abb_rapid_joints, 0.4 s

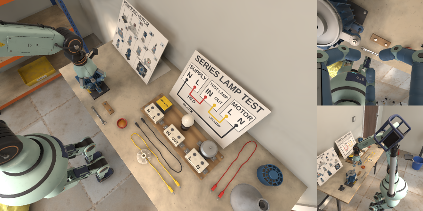R joints -11 4 115 -2 51 105, 381 71 187, 1 0 -100, -6 -100 0, 35, tips 0 -26 133, 22 12 133, -21 13 132. Torso joints 244. Base. Camera 328 -475 865, 28 33 -90, 76 -65 0
MoveAbsJ [-10.7,4.2,115.0,-2.4,51.5,105.4], vmax, fine, tool0;
g_MoveTo 35.0;
Set_thumb [0.0,-25.8,133.0];
Set_index [22.2,12.4,132.6];
Set_middle [-21.4,13.4,132.4];
Set_torso [244.0];
Set_base [0.0,0.0,0.0];

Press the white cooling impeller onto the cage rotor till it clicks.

MoveAbsJ [5.3,3.5,118.0,0.5,49.2,51.6], vmax, fine, tool0;
g_MoveTo 36.2;
Set_thumb [0.0,-25.7,132.3];
Set_index [23.3,13.1,132.6];
Set_middle [-22.4,14.0,132.4];
